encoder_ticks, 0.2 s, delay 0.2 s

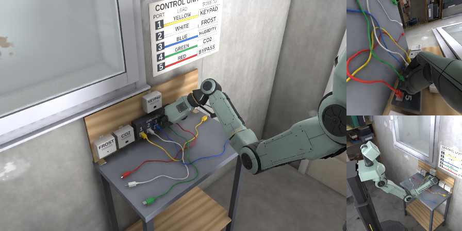R joints -5 31 82 48 -87 -111, 719 222 69, 58 26 -77, -38 93 3, 2, tips 21 42 148, 21 72 150, 8 54 75, -13 52 68. Torso joints 537. Base. Camera -260 513 834, 78 -25 -58, -32 -95 -1
1987,2396,2976,2594,1062,781,2,21,42,148,21,72,150,8,54,75,-13,52,68,537,0,0,2048

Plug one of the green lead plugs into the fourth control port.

1985,2407,2956,2593,1071,775,0,24,76,133,27,39,134,8,54,77,-13,52,69,537,0,0,2048
